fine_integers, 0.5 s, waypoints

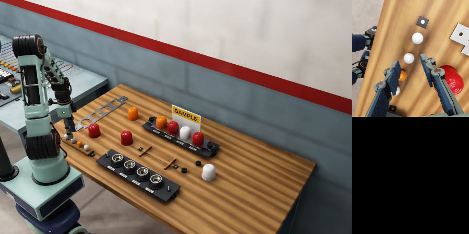R 322 254 88, 0 0 -100, 79 61 0, 44. Base. Camera -475 -1001 1190, 65 48 -59, 59 -81 -1
32206,25361,8751,-13920,-28142,45,4376,0,0,0

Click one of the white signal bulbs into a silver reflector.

31983,25110,5233,-13907,-28143,24,4376,1,-5,0
